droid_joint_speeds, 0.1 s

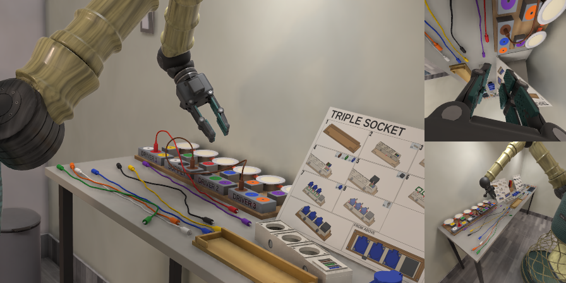R joints 139 20 19 103 -63 -87 9, 685 -369 1039, -28 -65 -70, 60 -69 40, 28. Torso joints 604. Camera -924 -935 1422, 91 33 -24, 35 -94 4

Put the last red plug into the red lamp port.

[-0.16, 0.06, -0.20, 0.13, -0.22, -0.05, -0.41, 0.75, -0.009]
